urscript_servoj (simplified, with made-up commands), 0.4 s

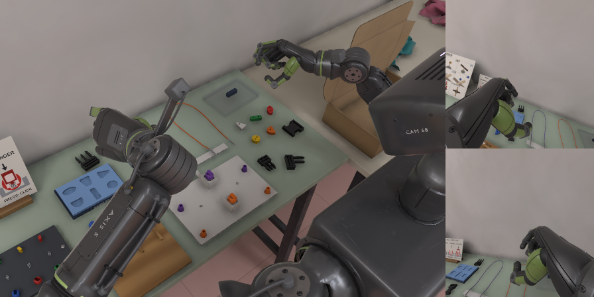R joints 24 43 -6 123 58 -51 46, 510 -171 264, 35 73 -58, 90 -8 44, 18, tips 16 22 107, 17 66 108, 6 44 74, -10 40 67, -21 39 60. L joints 71 65 -42 139 50 -85 115, 459 203 348, 53 -54 -65, -78 -60 -14, 41, tips 15 -6 122, 15 -80 110, 6 -44 74, -10 -40 67, -21 -39 60. Torso joints 392. Base. Camera -49 461 901, 48 -47 -74, -63 -77 8
right: servoj([0.4102, 0.7523, -0.1131, 2.1447, 1.0163, -0.8956, 0.7981])
right: rq_move(206)
right: set_thumb([0.016, 0.022, 0.107])
right: set_index([0.017, 0.066, 0.108])
right: set_middle([0.006, 0.044, 0.074])
right: set_ring([-0.010, 0.040, 0.067])
right: set_little([-0.021, 0.039, 0.060])
left: servoj([1.2364, 1.1375, -0.7320, 2.4315, 0.8790, -1.4889, 2.0024])
left: rq_move(146)
left: set_thumb([0.015, -0.006, 0.122])
left: set_index([0.015, -0.080, 0.110])
left: set_middle([0.006, -0.044, 0.074])
left: set_ring([-0.010, -0.040, 0.067])
left: set_little([-0.021, -0.039, 0.060])
set_torso([0.392])
set_base([0.000, 0.000, 0.0000])

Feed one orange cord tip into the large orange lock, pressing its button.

right: servoj([0.5597, 0.7836, -0.2676, 1.9563, 1.3374, -0.8954, 0.3630])
right: rq_move(226)
right: set_thumb([0.017, 0.026, 0.106])
right: set_index([0.018, 0.061, 0.107])
right: set_middle([0.006, 0.043, 0.075])
right: set_ring([-0.010, 0.040, 0.066])
left: servoj([1.1418, 1.1224, -0.7502, 2.4787, 0.9133, -1.3756, 1.9905])
left: rq_move(175)
left: set_thumb([0.016, -0.014, 0.109])
left: set_index([0.017, -0.072, 0.108])
left: set_ring([-0.010, -0.040, 0.066])
left: set_little([-0.022, -0.039, 0.061])
set_base([0.000, 0.000, -0.0001])
